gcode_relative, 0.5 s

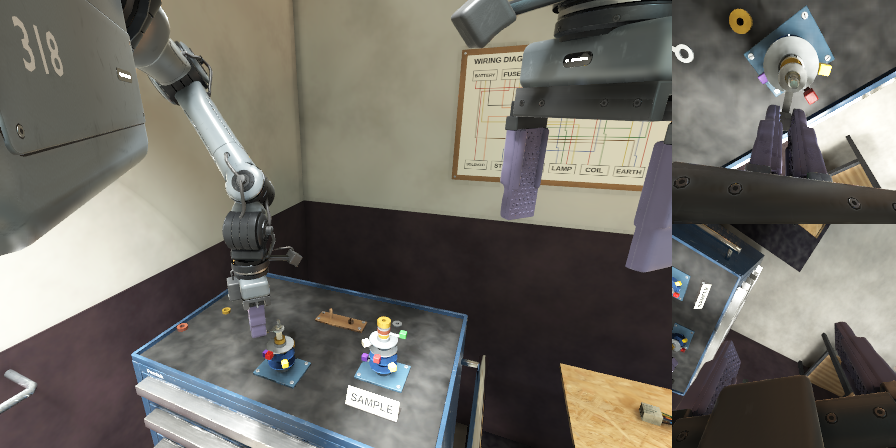R 387 -64 455, 0 0 -100, 0 -100 0, 94. L 175 380 118, 0 0 -100, 4 -100 0, 11. Base. Camera 149 -244 542, 28 90 -33, 95 -31 -3

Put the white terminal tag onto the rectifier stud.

T2 G91 G1 X0.6 Y0.8 Z-21.3 A0.0 B0.0 C0.0 S0.3
